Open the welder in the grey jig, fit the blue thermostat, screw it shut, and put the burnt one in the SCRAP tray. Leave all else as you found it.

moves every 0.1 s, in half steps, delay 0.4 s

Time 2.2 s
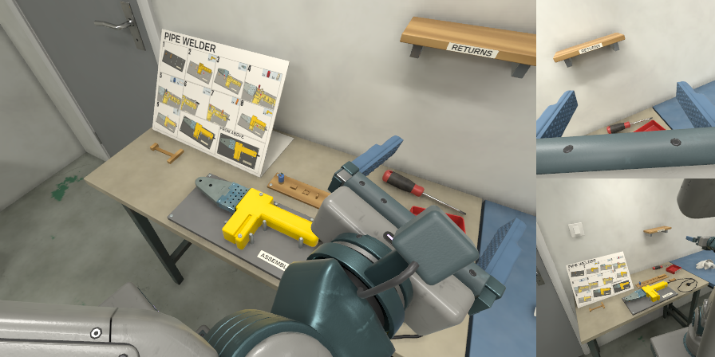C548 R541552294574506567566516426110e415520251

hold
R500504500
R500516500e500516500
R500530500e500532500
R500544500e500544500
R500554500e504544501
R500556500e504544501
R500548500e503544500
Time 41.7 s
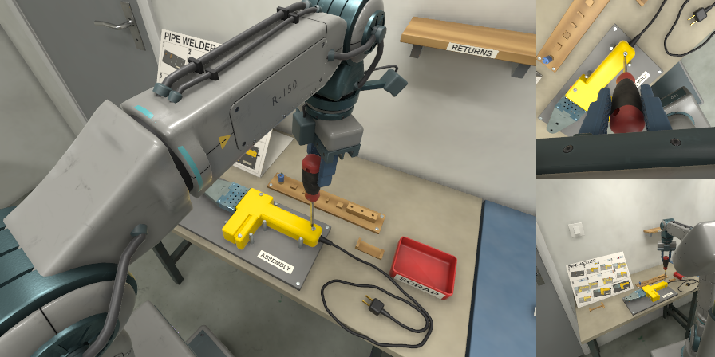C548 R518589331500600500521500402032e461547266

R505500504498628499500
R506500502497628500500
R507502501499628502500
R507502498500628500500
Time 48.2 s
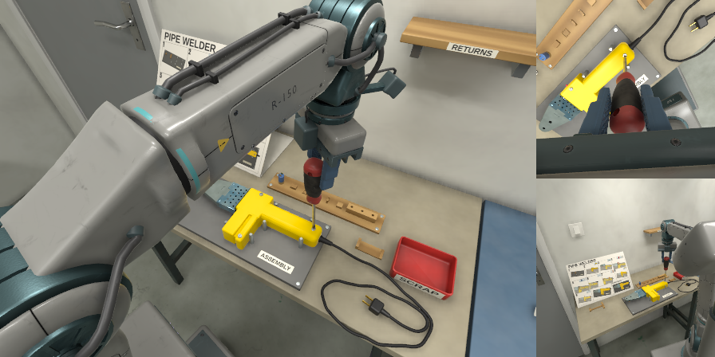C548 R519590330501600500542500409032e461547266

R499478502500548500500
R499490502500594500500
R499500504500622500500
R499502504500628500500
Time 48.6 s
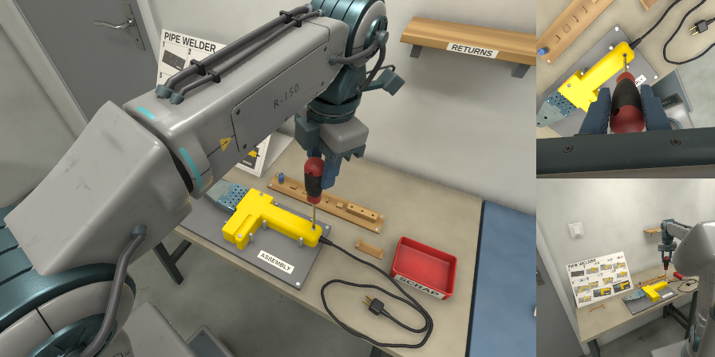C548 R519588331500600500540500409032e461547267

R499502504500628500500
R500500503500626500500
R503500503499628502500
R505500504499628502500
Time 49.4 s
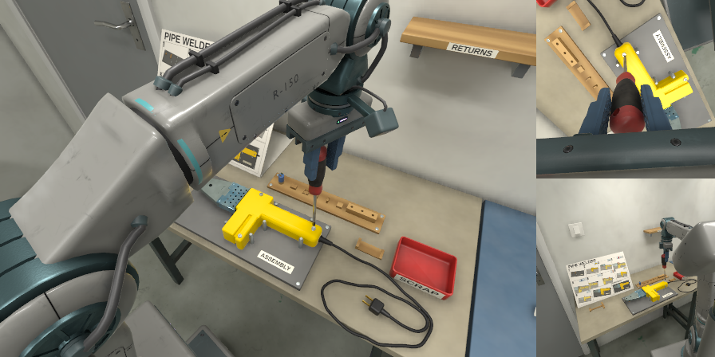C548 R519587332500600500410500457032e461547268

R504500498500628500500
R505500497500628500500
R504500495500628500500
R504502495500628500500
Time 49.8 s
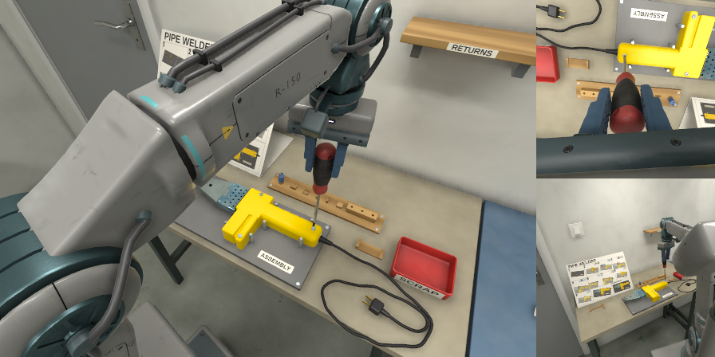C548 R520587332500600500410500544032e461547270

R501502496500626500500
R500500497500626500500
R498500496499628502500
R498500496499628502500
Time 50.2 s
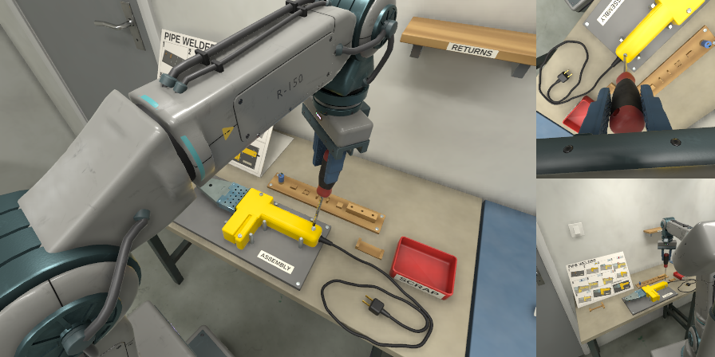C548 R521587331500600500478500598032e461547270

R498500496498628499500
R498500496498628499500
R497500497498628499500
R497500497500620500500
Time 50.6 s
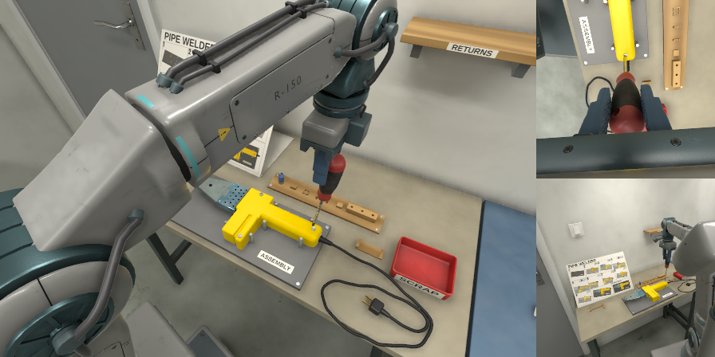C548 R521588331499600500571500570032e460547270

R496500499500578500500
R498500499500532500500
hold
hold
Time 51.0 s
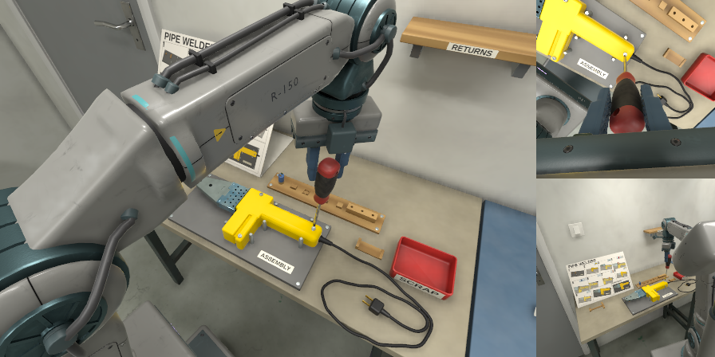C548 R520588330500600500599500490032e458547270

R500502500
R502506501500498500500
R502512501500486500500e505500494
R503516500500468500500
R504512498500432500500
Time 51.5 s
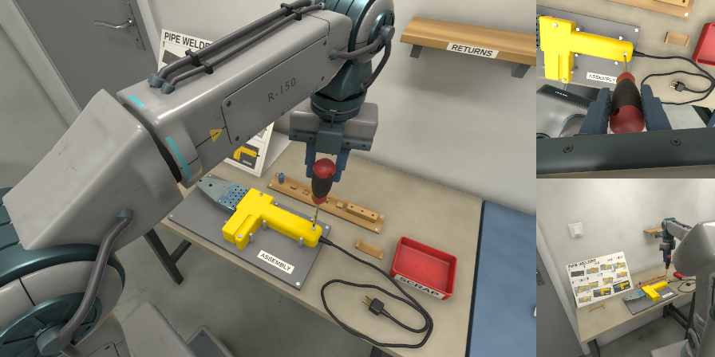C548 R520588330500600500597500476032e458546270

R503506503500398500500
R503506503500380500500
R503506503499376502500
R502506504500374500500
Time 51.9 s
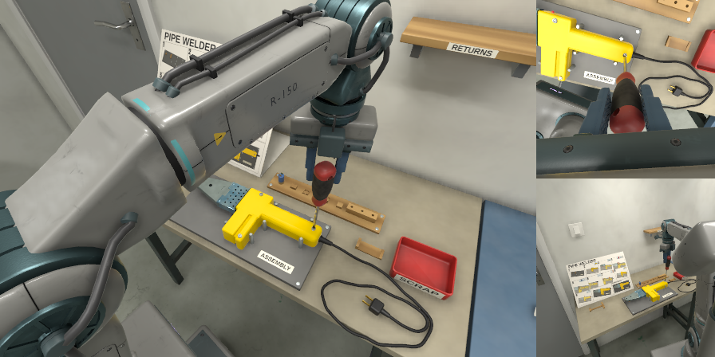C548 R521590330500600500599500486032e459546269

R502506504499374502500
R500506503500374503500
R499506504499374502500
R496506505499374502500
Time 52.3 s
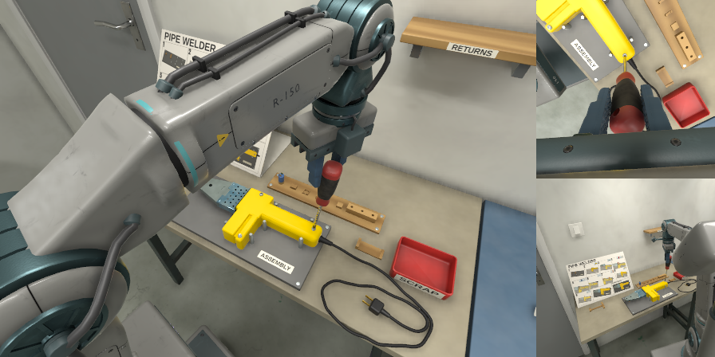C548 R521590330501600500581499559032e459547269

R496506505499374502500
R497506503499374502500
R496506502499374502500
R496506502499374502500
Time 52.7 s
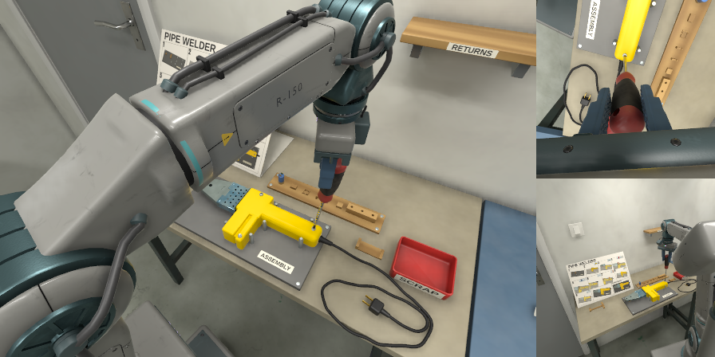C548 R521590331501600501495499600032e460547270

R496506499499374502500
R496506499499374502500
R496506499499374502500
R495506496499374502500
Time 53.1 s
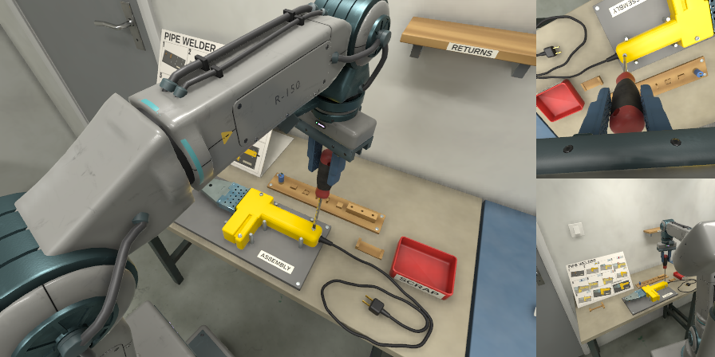C548 R521590332501600501420500560032e461547269

R495506496500374500500
R497506495500374500500
R498506496499374502500e506500492
R500506497499374502500
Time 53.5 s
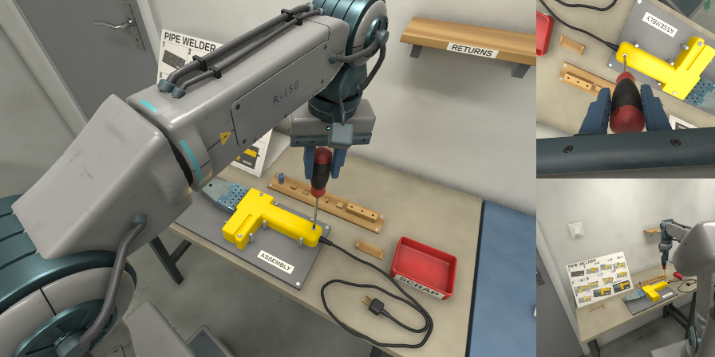C548 R520590332500600501401500487032e460547269

R501506496499376502500
R501506496500374500500
R501506496500382500500
R500506497500422500500
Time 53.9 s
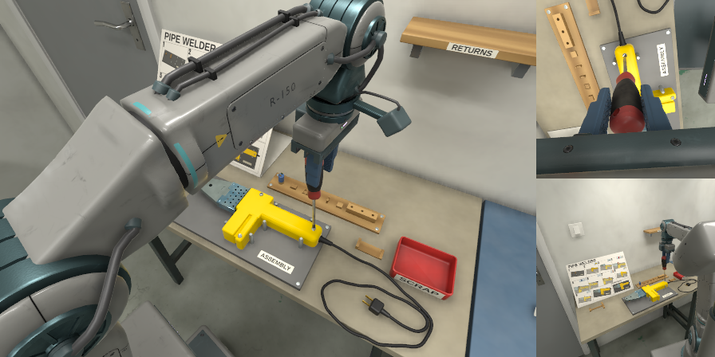C548 R519590331500600500456501410032e461547267

R500506500
hold
hold
R500490500
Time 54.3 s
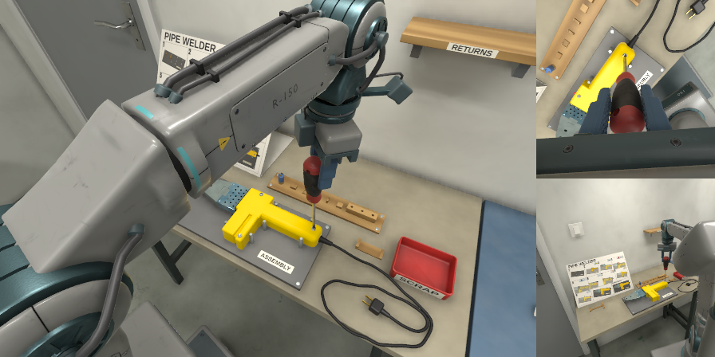C548 R519590330501600500537500407032e460546267

R500478500499506502500
R500478500500544500500
R499492502500586500500
R499500504500610500500
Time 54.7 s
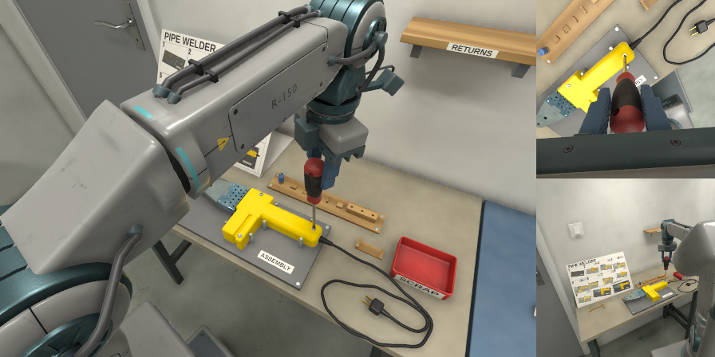C548 R519590330501600500542500409032e460546267

R501502506500616500500
R502502504500616500500
R502502504500616500500
R502500504499614502500
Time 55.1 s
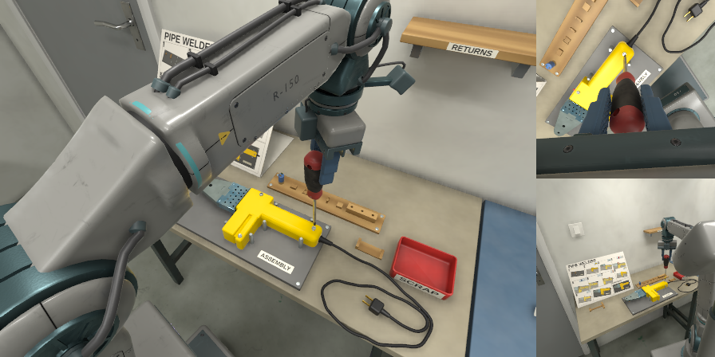C548 R519587330500600500514500401032e461547267

R502500504499616502500
R503502503500616500500
R503502503498616499500
R504500501500616500500
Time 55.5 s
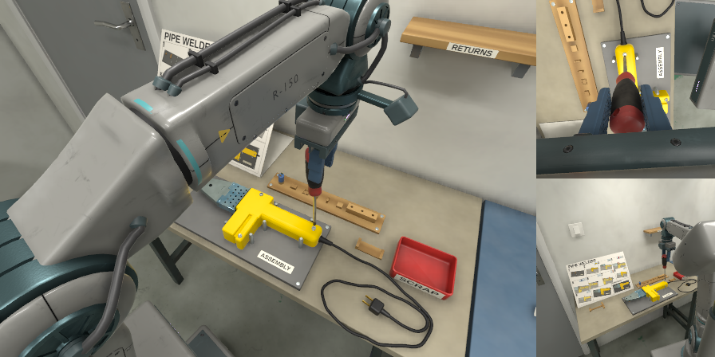C548 R519587331500600500438501422032e461547268

R504502501500608500500
R503500500500570500500
hold
hold
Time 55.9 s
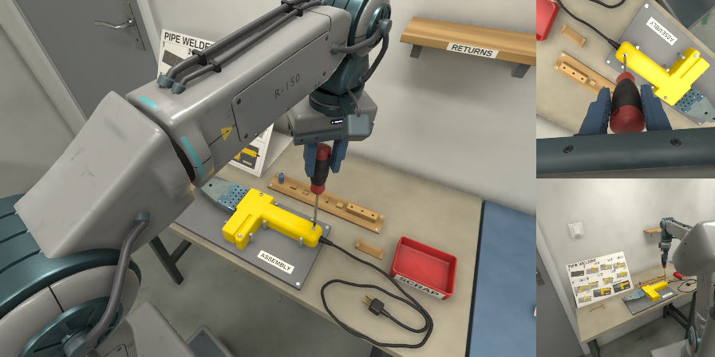C548 R520587332500600500400500492032e461547269

R500500500500500500500
hold
R500502500500504500500
R503510500500514500500
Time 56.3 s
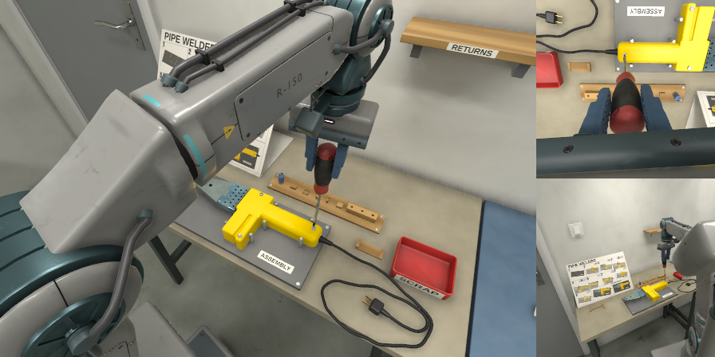C548 R520588332500600500409500542032e461547270

R504518501500530500500
R506516499500562500500
R504508498500592500500
R504506498498610499500
R504506498498614499500
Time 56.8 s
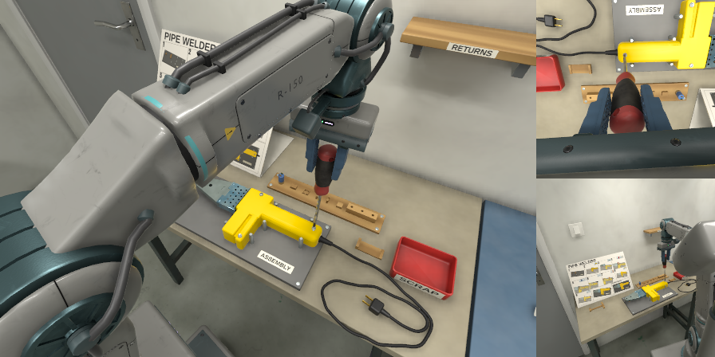C548 R521589332500600500412500548032e461547270

R504506495500614500500
R504506495500612500500
R501506496500612500500
R500506497498614499500
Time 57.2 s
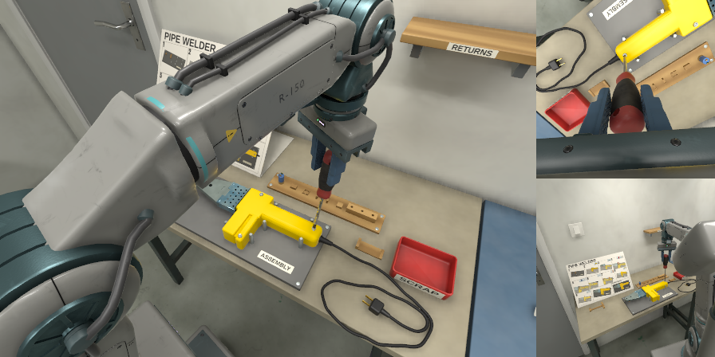C548 R521590332500600500458500591032e461547270

R501506496500614500500
R500506497500614500500
R500506497500612500500
R498506499498606499500
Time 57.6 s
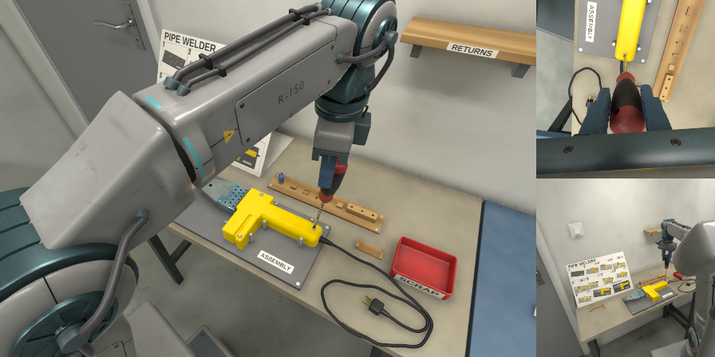C548 R522590331500600500535500594032e460547271

R500506500498570499500
hold
hold
hold
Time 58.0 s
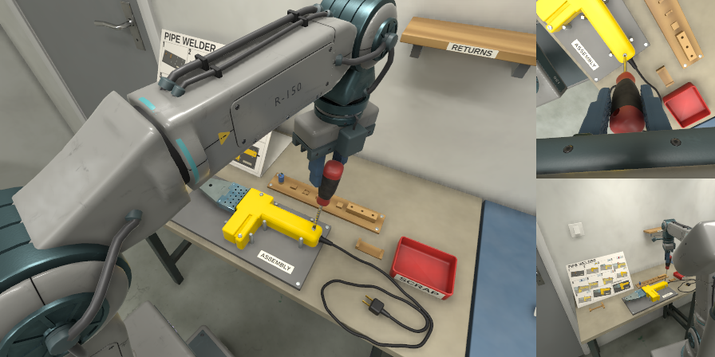C548 R521590330500600500591500541032e459547270

R504506501501450498500e506500492
R506506502501400498500
R506506502502374501500
R503506505500372500500
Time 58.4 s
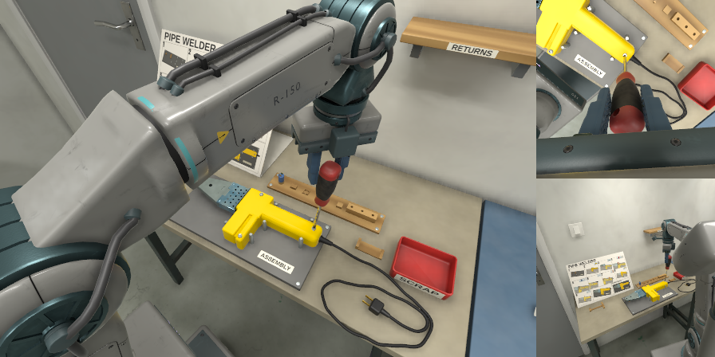C548 R521590330500600500598500521032e459547271

R501506506501370498500
R501506506501370498500
R501506506500370500500
R501506506500370500500
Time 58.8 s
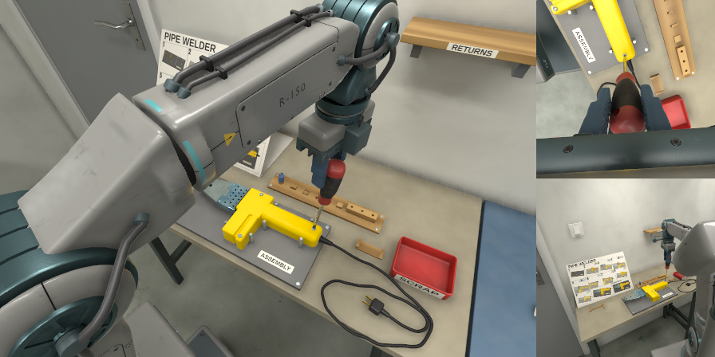C548 R522590331499600500565500576032e460547270

R499506504500370500500
R497506503500370500500
R499506502500370500500
R497506500500370500500
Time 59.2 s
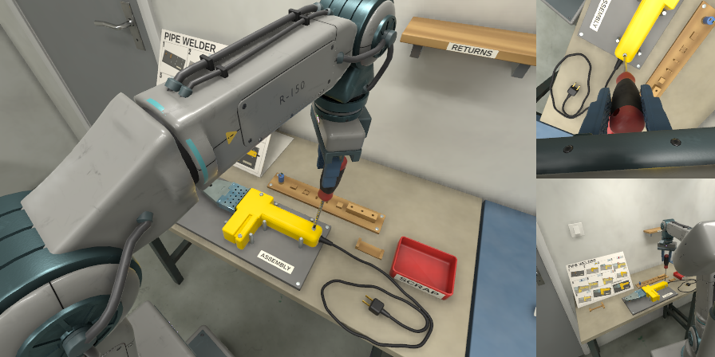C548 R522590332500600500470500596032e461547270

R496506499500370500500
R497506497500370500500
R497504497500370500500
R498504496500370500500
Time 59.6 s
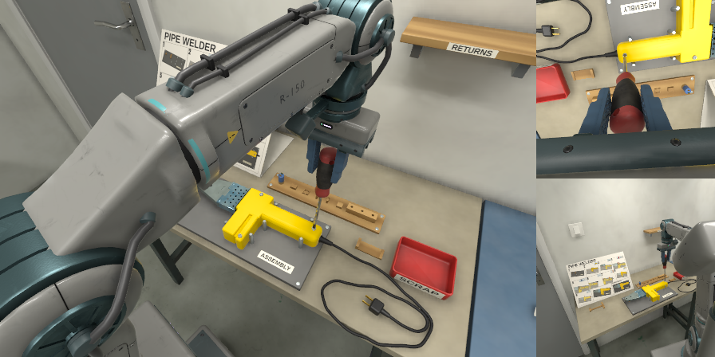C548 R521590332500600501407499536032e462547269

R498504496500372497500
R499504494501372498500
R501504496500370497500
R501504496498378499500
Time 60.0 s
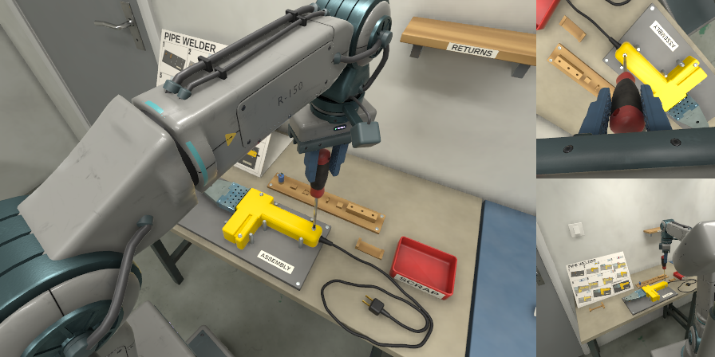C548 R520590332499600501414500449032e461547269

R503504497500420497500
hold
hold
R503506500498498499500
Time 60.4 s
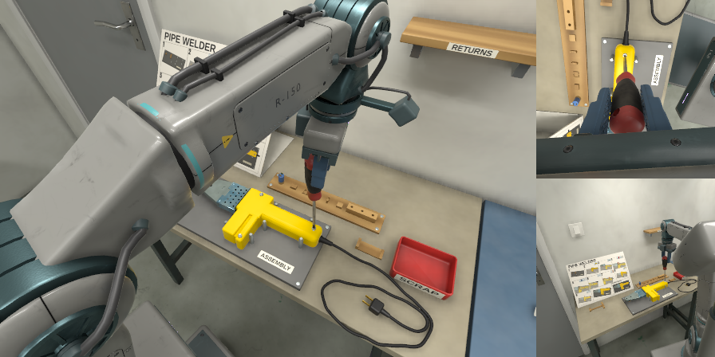C548 R519590331499600500484500401032e461547268

hold
hold
R501498498500450497500
R498492499501406498500
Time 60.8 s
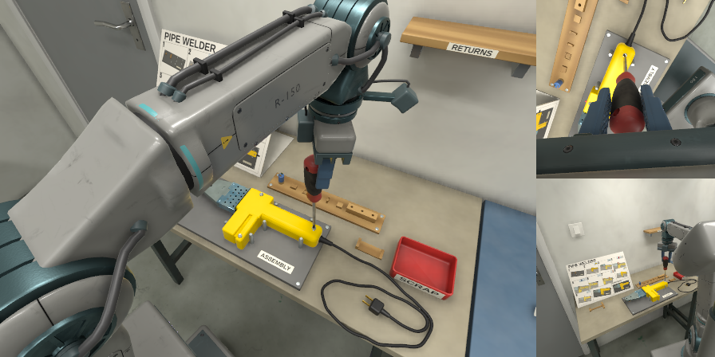C548 R519590331499600500499500400032e461547268

R497478497501414498500e506500492
R498468499500450500500e511502496
R503476497500478500500
R500492500
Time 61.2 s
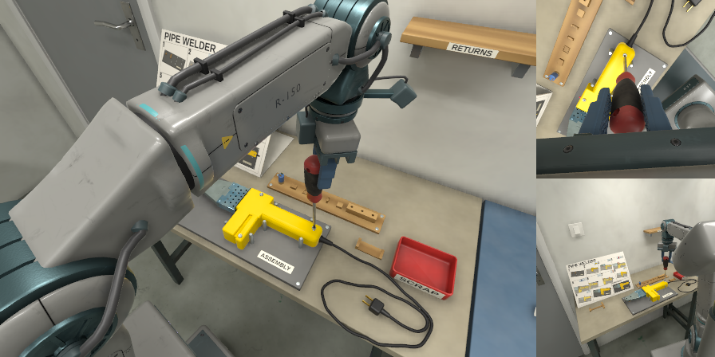C548 R520590331500600500520500402032e461547268

hold
hold
R496498502500548500500
R492496504500594500500
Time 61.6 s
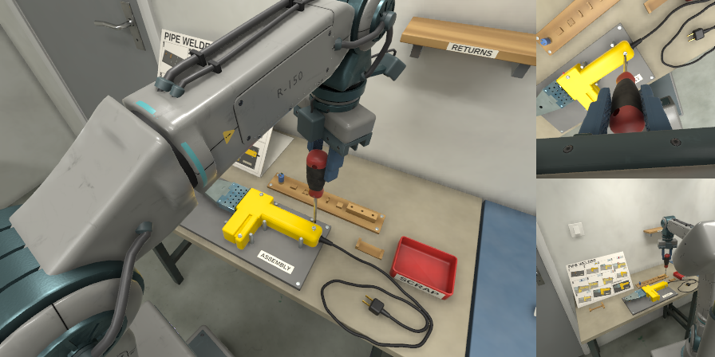C548 R520585330500600500552500414032e462547267

R485496503500618500500
R480498502497618500500
R476498501497620500500
R472500503500620500500
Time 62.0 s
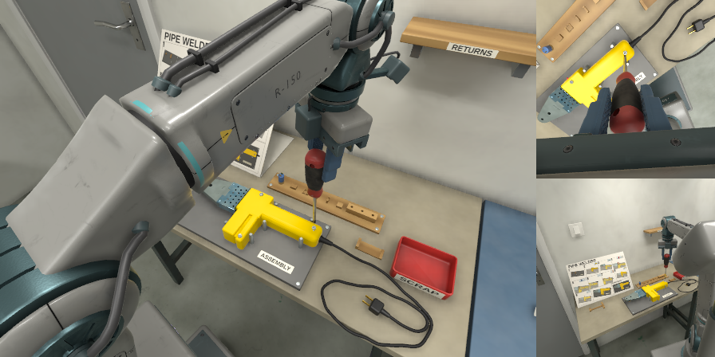C548 R518585331500600500523500403032e461547267

R469500500500620500500
R464500499500618500500
R462502499499620502500
R460502498500620500500
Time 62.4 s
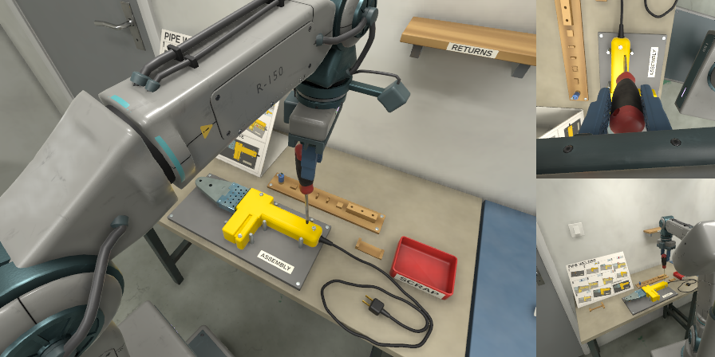C548 R514585331500600500442500418032e457546267

R460502498498620499500
R459502497498620499500
R457504495499620502500
R457504493500620500500
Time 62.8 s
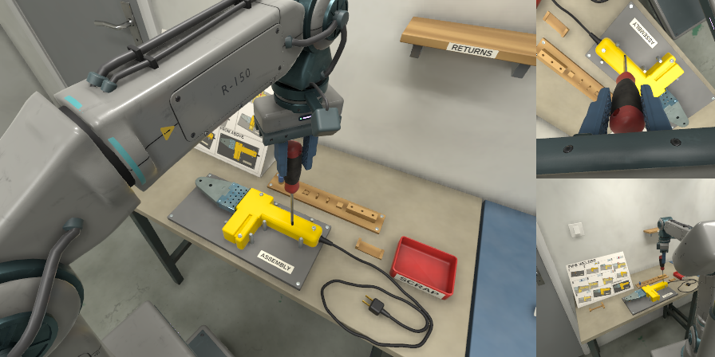C548 R507585331500600500402500478032e452545266

R460504492500620500500
R458504494500620500500e460500492
R461506494500620500500
R462506492500620500500
